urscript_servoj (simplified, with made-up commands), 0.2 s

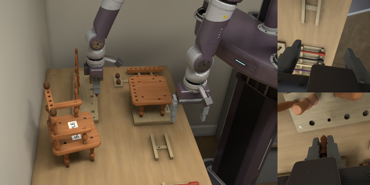R joints 14 73 -7 89 0 24 11, 504 -300 111, 0 0 -100, -41 -91 0, 16. L joints -19 28 30 110 0 12 -96, 361 82 204, 0 0 -100, -91 42 0, 90. Torso joints 867. Base. Camera 970 667 925, -45 -65 -61, -84 53 6
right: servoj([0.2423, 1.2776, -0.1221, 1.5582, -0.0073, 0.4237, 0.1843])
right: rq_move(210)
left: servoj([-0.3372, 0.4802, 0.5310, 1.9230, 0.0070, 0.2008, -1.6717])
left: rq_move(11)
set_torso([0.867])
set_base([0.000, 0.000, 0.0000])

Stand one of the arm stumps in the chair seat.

right: servoj([0.1381, 1.1296, -0.0891, 1.7257, -0.0022, 0.3806, 0.2837])
right: rq_move(255)
left: servoj([-0.3369, 0.4793, 0.5313, 1.9239, 0.0077, 0.1995, -1.6725])
set_base([0.000, 0.000, 0.0004])
